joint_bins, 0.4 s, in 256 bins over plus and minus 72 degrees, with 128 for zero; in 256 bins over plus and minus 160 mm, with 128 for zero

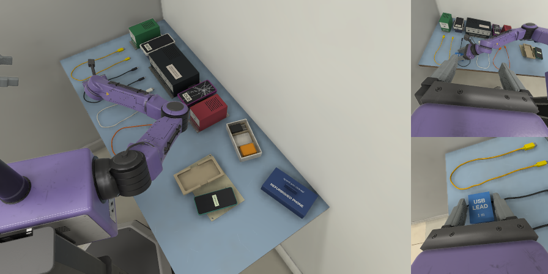R joints 63 37 103 93 12 59 40, 674 -108 34, 77 19 -61, 24 -97 0, 61. L joints 164 31 19 111 46 -49 102, 500 76 320, 22 -84 -50, -97 -26 1, 94. Torso joints 681. Base. Camera -302 -357 1023, 51 -13 -85, -24 -97 0

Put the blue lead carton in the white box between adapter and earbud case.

128 128 128 128 128 128 128 156 128 128 128 128 128 128 128 255 128 128 128 128
